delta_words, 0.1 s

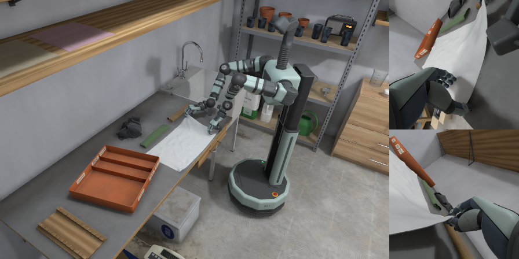R -23 1143 1590, -62 74 -24, -70 -67 -27, 0, tips 14 40 102, 18 45 105, 3 40 106, -11 38 102. L 167 1173 1473, 2 100 -2, 82 0 58, 60, tips 13 -3 104, 18 -76 106, 3 -76 105, -11 -76 102. Base. Camera 2039, 2 62 78, 100 -3 0

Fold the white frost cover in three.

R right 0t504528481i498481491m502488492r500500500 L down 1 open 1t500500500i500500500m500500500r500500500 B500500500
